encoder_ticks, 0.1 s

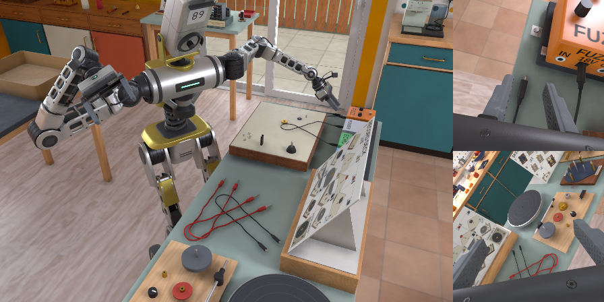R joints 18 75 57 143 -86 102 69, 299 -331 432, 90 5 -43, -15 -89 -43, 110. L joints 93 130 -117 83 -72 22 -22, 152 756 55, 55 43 -72, 62 -79 1, 39. Torso joints 392. Base. Camera 1273 -551 948, -70 42 -58, 52 85 -1
2254,2906,2695,3678,1069,3204,2835,110,3110,3525,712,2988,1229,2298,1800,39,392,0,0,2048

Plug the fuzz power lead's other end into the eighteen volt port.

2254,2905,2695,3679,1068,3204,2836,110,3133,3528,694,2979,1234,2291,1777,39,392,0,0,2048
